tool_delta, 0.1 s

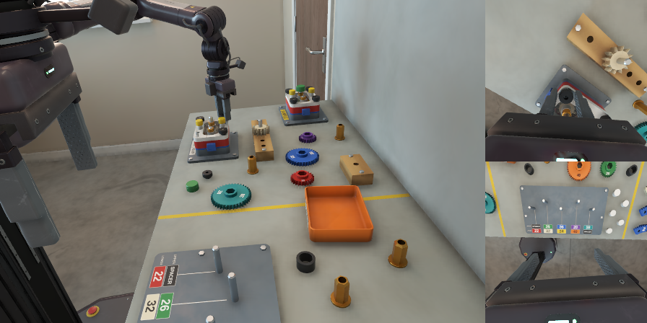R -180 156 254, 0 100 0, 14 0 -99, 110. L -96 382 1000, 0 100 0, 55 0 -83, 34. Base. Camera 470, -4 49 87, 100 9 0

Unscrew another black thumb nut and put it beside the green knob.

R500500500500500500500 L499500500500500513500 B500500500
